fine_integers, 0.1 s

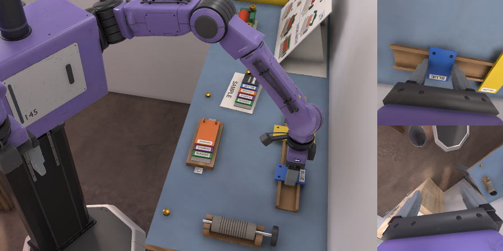R 361 -223 392, 0 0 -100, 0 100 0, 94. L 585 411 28, 0 0 -100, -49 87 0, 57. Base. Camera 905 -367 1018, -47 52 -71, 74 67 0
36132,-22314,39237,-20,31405,19,9400,58466,41110,2831,7952,-30356,-26,5696,0,0,0

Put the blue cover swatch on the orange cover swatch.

36131,-22327,39235,-23,31406,19,9400,58478,41111,3515,7819,-30389,-27,4696,6,-3,1
